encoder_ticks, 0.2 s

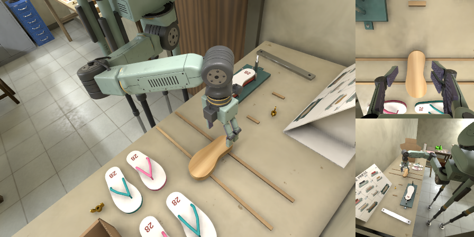R joints 75 98 -77 109 -78 99 -53, 659 -149 96, 0 1 -100, 100 -1 0, 77. Torso joints 618. Base. Camera 917 -437 632, -57 33 -76, 66 74 -17
2898,3165,1171,3291,1165,3172,1445,77,618,0,0,2048

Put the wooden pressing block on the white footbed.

2921,3190,1140,3264,1171,3143,1392,77,617,0,0,2048
